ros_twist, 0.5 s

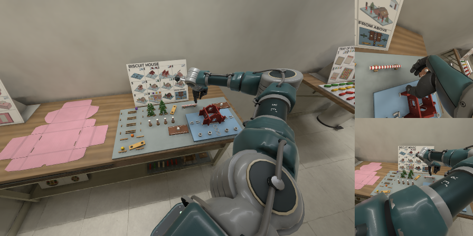R 458 -562 132, -13 0 -99, 31 -95 -4, 36, tips 15 22 124, 23 72 126, 6 72 126, -10 40 66, -21 39 60. Base. Head -43 49. Camera 110 -59 631, 48 -45 -75, -68 -73 0

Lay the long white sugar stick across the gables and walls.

twist: {linear: {x: 0.072, y: -0.010, z: -0.037}, angular: {x: 0.04, y: -0.14, z: 0.70}}
gripper: {position: 0.036}
thumb: {thumb_x: 0.000, thumb_y: 0.000, thumb_z: 0.000}
index: {index_x: 0.000, index_y: 0.000, index_z: 0.000}
middle: {middle_x: 0.000, middle_y: 0.000, middle_z: 0.000}
ring: {ring_x: 0.000, ring_y: 0.000, ring_z: 0.000}
little: {little_x: 0.000, little_y: 0.000, little_z: 0.000}
cmd_vel: {linear: {x: 0.000, y: 0.000}, angular: {z: 0.000}}
head: {pan: 0.00, tilt: 0.00}
